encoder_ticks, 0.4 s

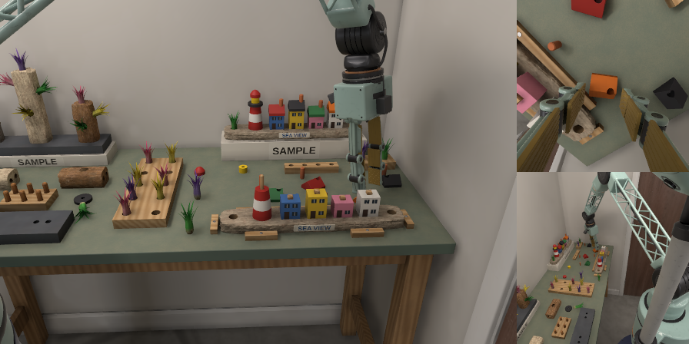R joints 8 53 88 -16 39 -82, 892 -185 61, -1 -17 -98, 100 -7 0, 58. Torso joints 144. Base. Camera 55 -567 544, 67 58 -46, 66 -76 -1
2143,2647,3053,1868,2494,1117,58,144,0,0,2048

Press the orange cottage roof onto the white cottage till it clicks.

2143,2657,3052,1865,2486,1120,58,144,0,0,2048
